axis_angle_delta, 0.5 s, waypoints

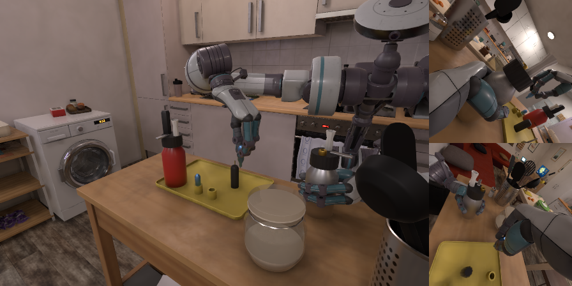R 571 -406 174, 0 -2 -100, 67 74 -2, 7, tips 22 43 153, 30 69 155, 6 72 155. L 548 -236 82, -2 -100 -8, -100 2 1, 44, tips 22 -22 152, 30 -89 154, 6 -82 153. Base. Camera 1152 -271 409, -88 -33 -34, -34 94 -3

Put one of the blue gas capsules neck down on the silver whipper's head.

right position: -0.7 12.9 5.6; rotation: 0.05 0.03 1.00 13.8; gripper: 0.0; thumb: 0.0 1.1 -0.3; index: -0.1 -0.5 -0.2; middle: 0.0 -0.6 -0.3
left position: 0.1 0.0 -0.3; rotation: -0.65 -0.74 0.18 0.4; gripper: 2.8; thumb: -0.2 -1.5 -0.1; index: -0.1 1.0 -0.2; middle: 0.0 0.0 0.0
base: 0.0 0.0 0.0
